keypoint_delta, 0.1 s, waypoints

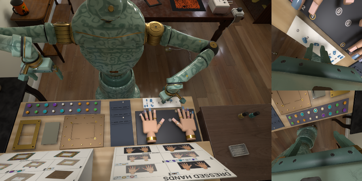R -389 649 407, 1 100 2, -100 1 -6, 110. L 228 859 394, 0 100 0, -86 0 -50, 25. Base. Camera 1682, 5 88 47, 100 -5 0

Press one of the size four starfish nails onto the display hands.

R500501500 L500498500501500499500500500 B500500500
